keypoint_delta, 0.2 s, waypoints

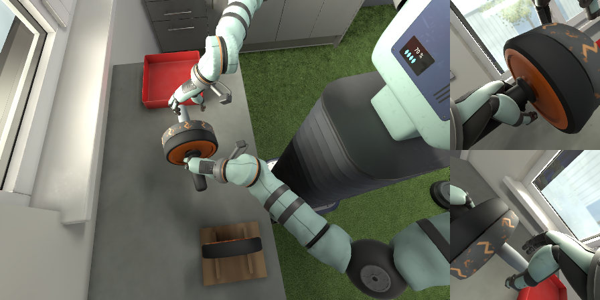R -106 511 339, -1 100 3, -99 0 -14, 57, tips 13 3 105, 18 73 105, 4 73 105. L -105 592 197, -43 87 24, 90 44 3, 0, tips 16 -29 105, 17 -35 76, 4 -26 65. Base. Camera 1521, -1 92 38, 100 1 0

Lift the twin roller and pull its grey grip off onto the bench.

R500545501495500492509501494t500504500i500496500m500498500 L502500489510493531502488534t500497500i500501499m501498491 B500500500
